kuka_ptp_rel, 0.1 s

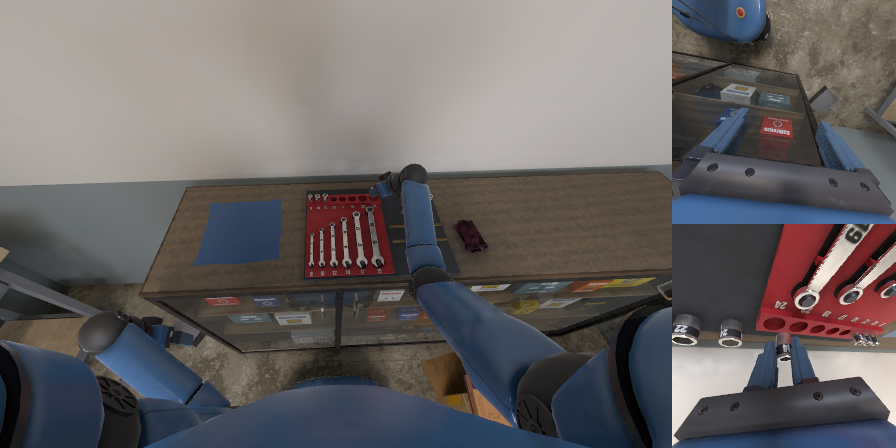R joints 4 34 71 21 -74 -34, 748 -182 1082, 53 31 -79, -50 87 1, 22. L joints 54 -8 123 6 -111 -52, 278 449 1003, 12 0 -99, 0 100 0, 94. Torso joints 825. Base. Camera 104 -4 1743, 60 -3 -80, -5 -100 0

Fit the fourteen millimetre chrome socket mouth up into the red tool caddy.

R: PTP_REL {A1 -1.98, A2 0.40, A3 -1.23, A4 1.54, A5 1.53, A6 -1.30}
R: GRIP(0.0)
L: PTP_REL {A1 0.00, A2 -0.03, A3 0.05, A4 0.00, A5 -0.01, A6 0.00}
